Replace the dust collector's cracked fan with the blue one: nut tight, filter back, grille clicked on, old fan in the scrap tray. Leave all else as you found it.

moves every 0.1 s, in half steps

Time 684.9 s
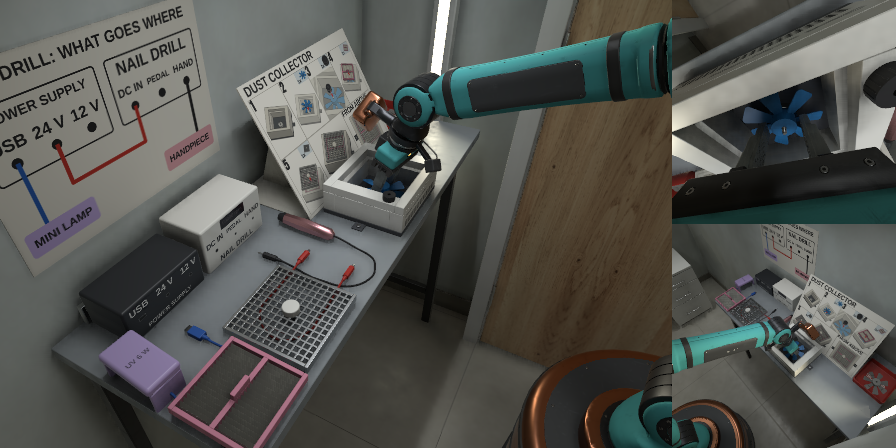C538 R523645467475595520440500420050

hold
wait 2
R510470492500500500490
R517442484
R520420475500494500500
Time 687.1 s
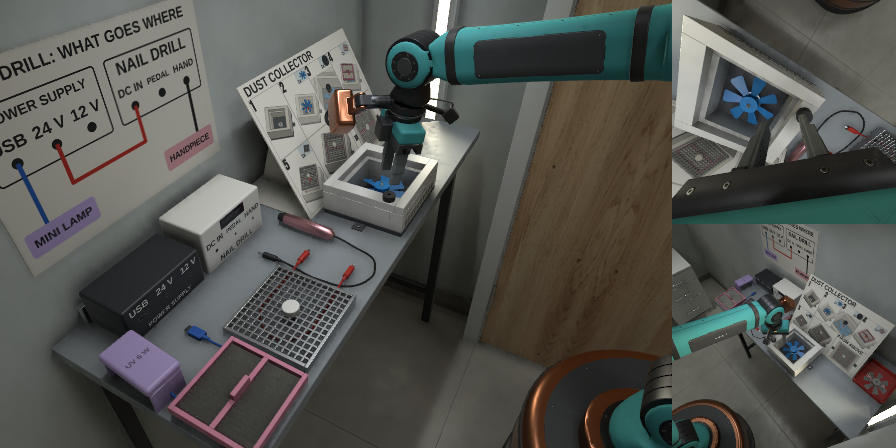C538 R525627449488599503528506404040

R500490474500456489500
R499488477500454489500
R499490477502456488500
R499490477500456489500
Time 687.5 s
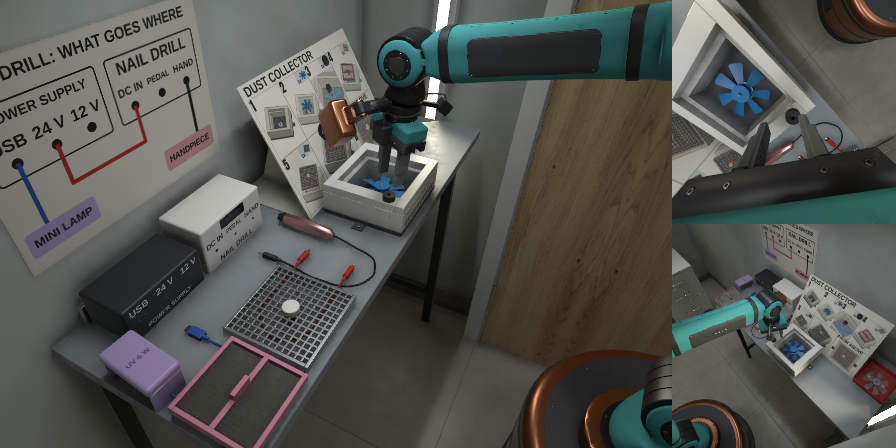C538 R525625445494600501552504415040

R499490477500460489500
R501490480501466491500
R501492487500476494500
R501496493500486496500
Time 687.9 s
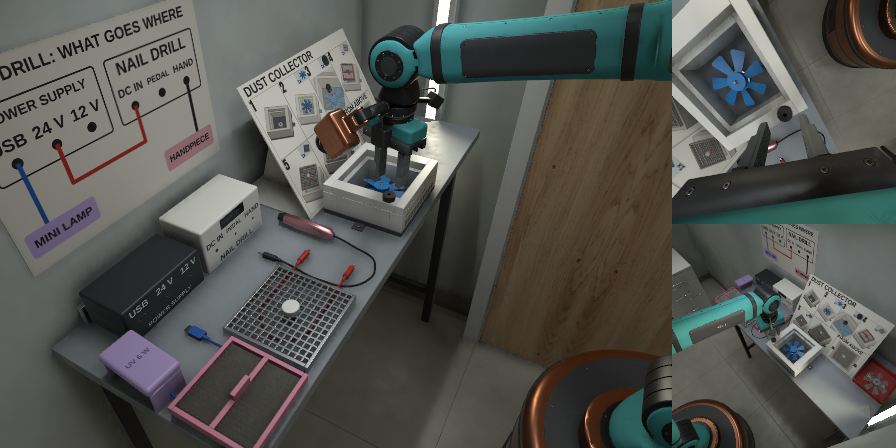C538 R525624442499600500569501428040

R503498497499494498500
R501498497
hold
hold
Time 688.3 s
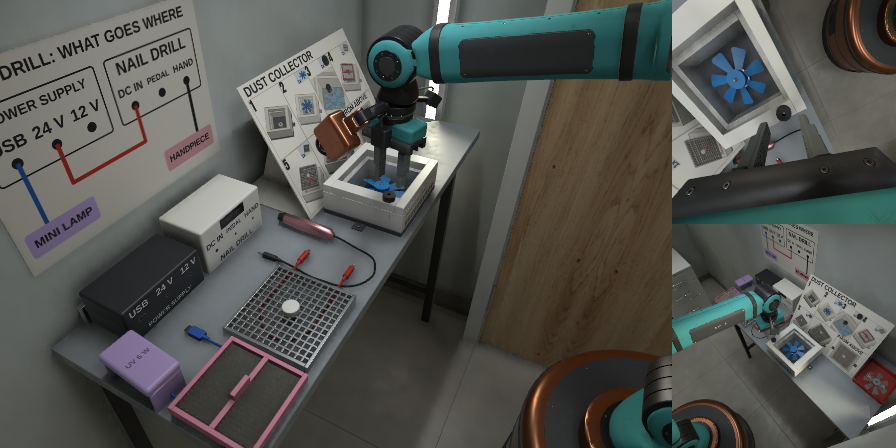C538 R525624442500600500571500430040

R504524498
R504548498
R504560498
R502550499
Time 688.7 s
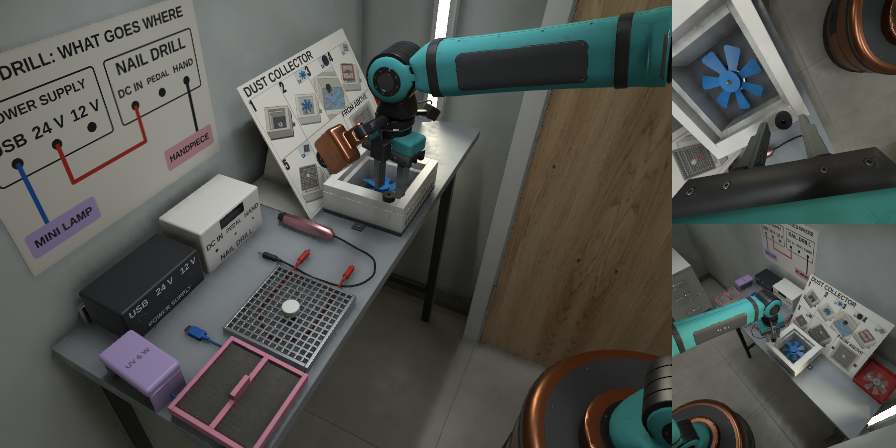C538 R525632442500600500571500430040

R502530499
hold
hold
hold
hold
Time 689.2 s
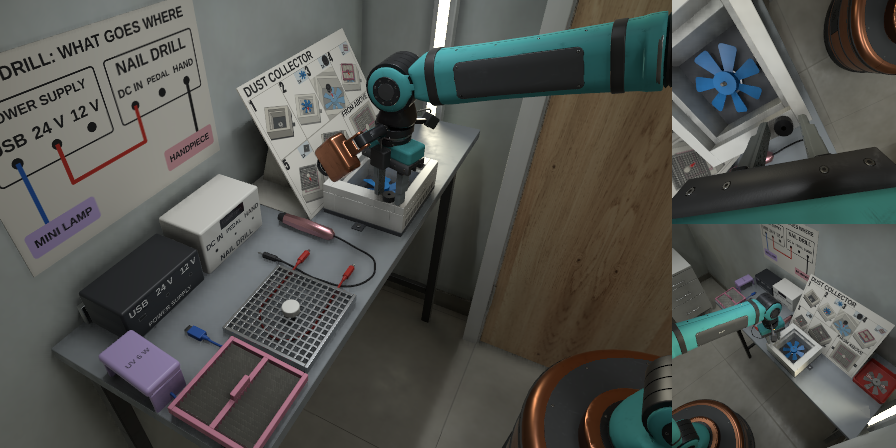C538 R525634442500600500571500430040

R501498497500500500460
hold
hold
hold
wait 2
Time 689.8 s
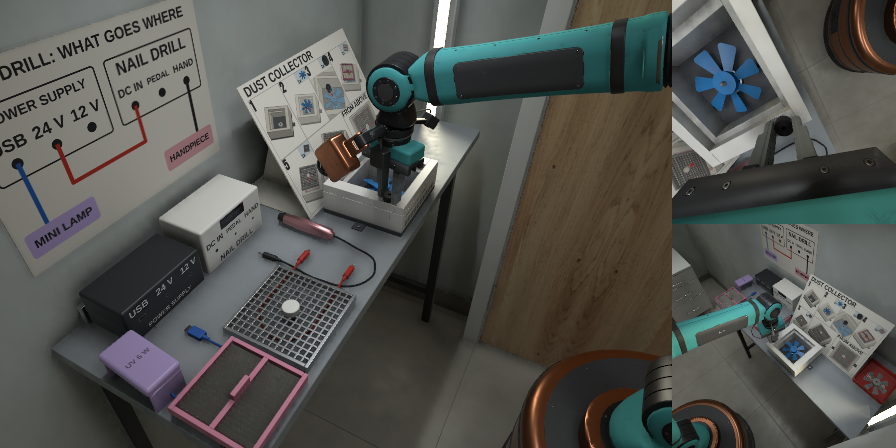C538 R525635442500600500571500430023

R502480506500488500500
R502466514500474500500
R499464535500462500500
R498476553500458500500
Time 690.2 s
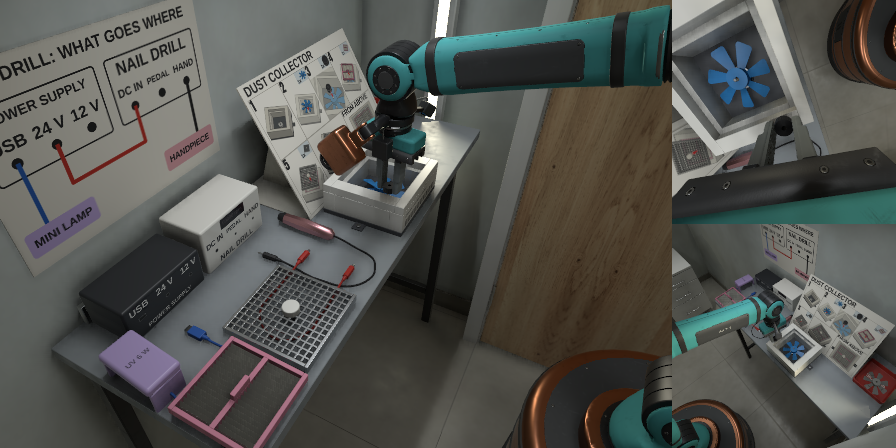C538 R525630445500600500581500441023

R496488564500456500500
R498496568500456500500
R498496570500456500500
R498500568500456500500
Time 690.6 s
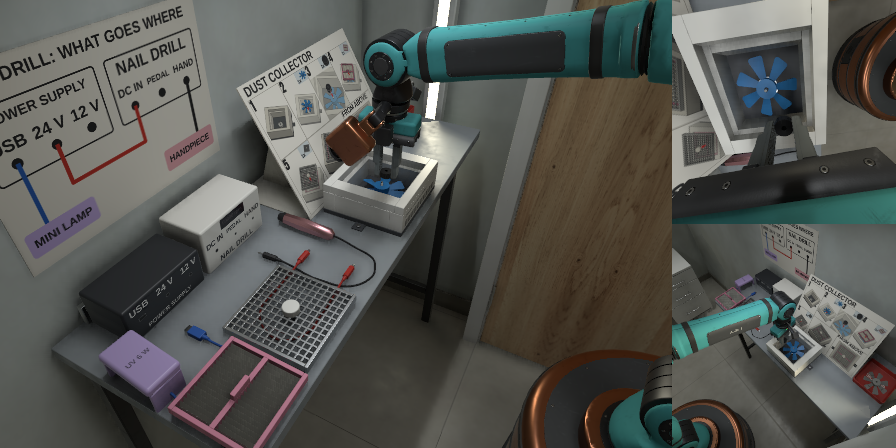C538 R524629457500600499593500464023

R499508565502456499500
R498520557502456499500
R499534539503458501500
R499544520500462500500
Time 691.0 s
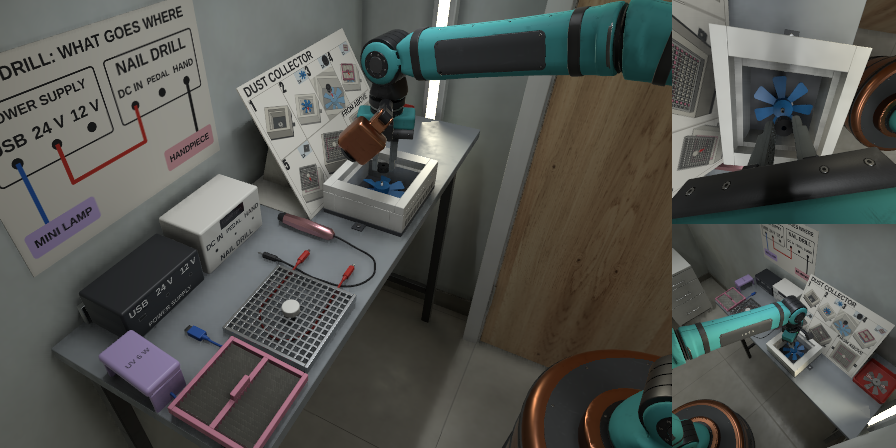C538 R524634466500600500599500489023

R502542506500470500500
R502534499500480500500
R502520499
hold
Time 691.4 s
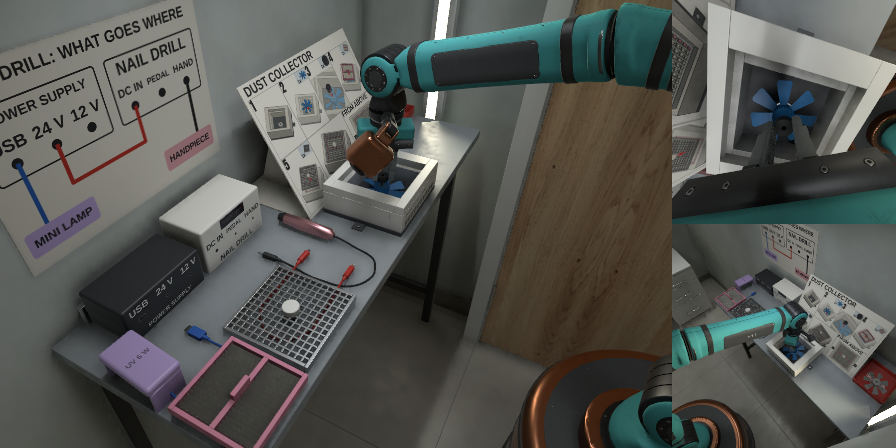C538 R524640467500600500600500500023

hold
R501498497
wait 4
R501500497
R501504497
R501506497
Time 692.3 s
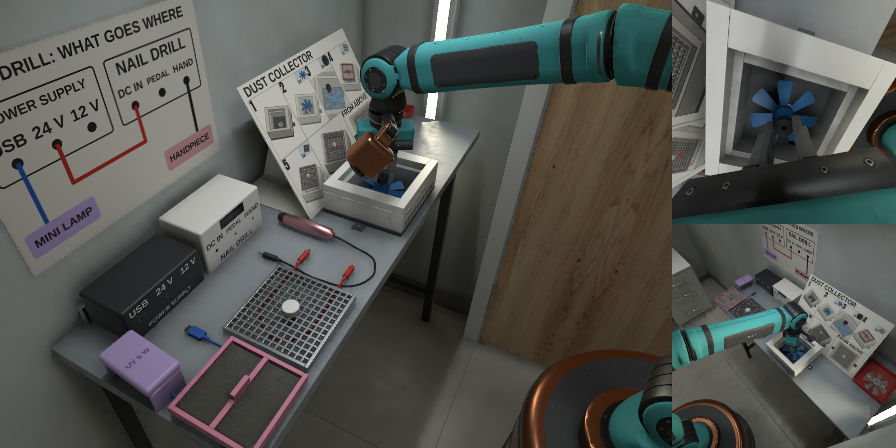C538 R524640467500600500600500500023

R502506499
R502506499
R502508499
hold
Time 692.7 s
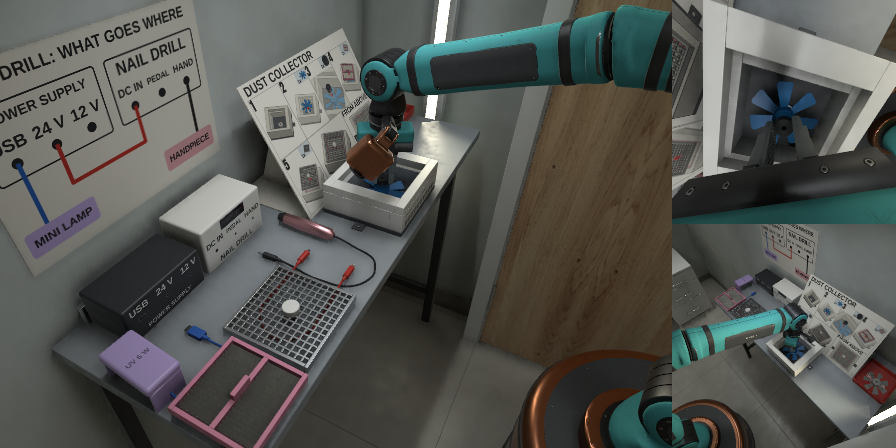C538 R524642467500600500600500500023

hold
R501496497
hold
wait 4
R501498497500546500500
